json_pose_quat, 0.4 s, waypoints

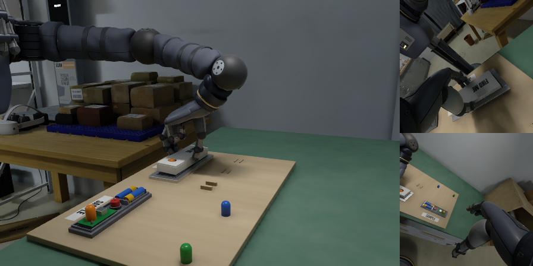R 446 -63 297, 0 0 -100, 100 0 0, 96, tips 15 -12 123, 21 106 124, 4 106 125, -13 107 122, -28 104 102. L 538 286 49, -7 -5 -100, 99 13 -7, 42, tips 15 -18 124, 24 -75 125, 7 -75 125, -10 -43 56, -22 -42 51. Camera 999 -323 286, -55 80 -24, 83 56 -3
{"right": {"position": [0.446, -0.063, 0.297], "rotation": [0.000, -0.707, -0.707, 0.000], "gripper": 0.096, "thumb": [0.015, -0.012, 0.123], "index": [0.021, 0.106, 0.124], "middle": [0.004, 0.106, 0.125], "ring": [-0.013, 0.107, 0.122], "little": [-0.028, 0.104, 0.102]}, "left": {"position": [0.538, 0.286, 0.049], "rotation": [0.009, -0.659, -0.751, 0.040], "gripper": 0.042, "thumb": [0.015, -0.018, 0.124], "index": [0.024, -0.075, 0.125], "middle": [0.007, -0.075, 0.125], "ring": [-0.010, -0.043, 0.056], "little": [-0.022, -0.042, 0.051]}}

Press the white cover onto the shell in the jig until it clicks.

{"left": {"position": [0.536, 0.285, 0.048], "rotation": [0.007, -0.659, -0.751, 0.028], "gripper": 0.027, "thumb": [0.018, -0.047, 0.117], "index": [0.023, -0.060, 0.122], "middle": [0.006, -0.060, 0.121], "ring": [-0.010, -0.043, 0.055]}}
